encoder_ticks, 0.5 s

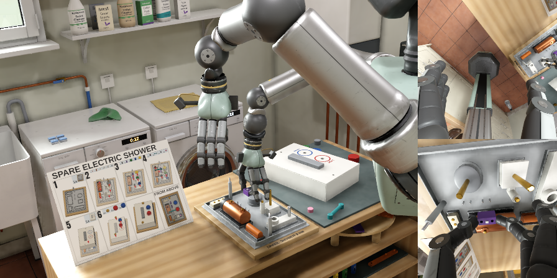R joints 88 73 -110 99 -58 1 -19, 487 -423 112, 11 16 -98, -70 71 3, 26, tips 0 -23 144, 23 78 145, 0 20 146, -23 86 142. L joints 138 3 -117 94 -63 46 -89, 485 -27 438, 0 0 -100, 0 -100 0, 126, tips 0 76 145, 23 -74 147, 0 -74 147, -23 -74 147. Torso joints 909. Base. Camera 232 1002 903, 24 -89 -38, -97 -23 -6
3046,2874,792,3170,1392,2063,1829,26,0,-23,144,23,78,145,0,20,146,-23,86,142,3618,2084,721,3122,1335,2570,1036,126,0,76,145,23,-74,147,0,-74,147,-23,-74,147,909,0,0,2048

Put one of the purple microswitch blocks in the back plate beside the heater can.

2976,2837,780,3119,1473,2059,1804,11,0,-18,143,23,77,145,0,12,144,-23,88,140,3618,2085,721,3122,1335,2570,1036,126,0,76,145,23,-74,147,0,-74,147,-23,-74,147,909,0,0,2048
